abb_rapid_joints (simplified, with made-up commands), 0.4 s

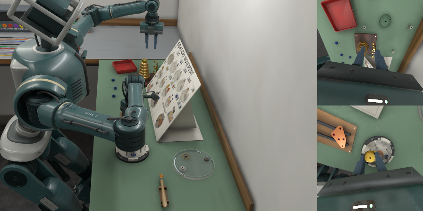R joints 92 32 -92 123 -88 89 53, 336 -76 77, 0 -1 -100, 62 -78 0, 29. L joints 106 78 -91 88 93 -105 -87, 419 498 173, 0 -1 -100, 99 -12 1, 30. Torso joints 326. Base. Camera 329 -1206 935, 7 83 -55, 100 -5 5
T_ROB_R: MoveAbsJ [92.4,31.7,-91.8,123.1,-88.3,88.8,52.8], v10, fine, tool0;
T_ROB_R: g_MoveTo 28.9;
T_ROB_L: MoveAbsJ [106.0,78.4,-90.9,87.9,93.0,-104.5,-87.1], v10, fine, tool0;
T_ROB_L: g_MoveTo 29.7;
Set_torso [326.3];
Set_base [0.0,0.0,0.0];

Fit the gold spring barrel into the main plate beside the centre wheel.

T_ROB_R: MoveAbsJ [91.5,31.8,-92.6,123.4,-89.7,88.2,53.0], v30, fine, tool0;
T_ROB_R: g_MoveTo 18.4;
Set_base [-0.1,-0.1,0.0];
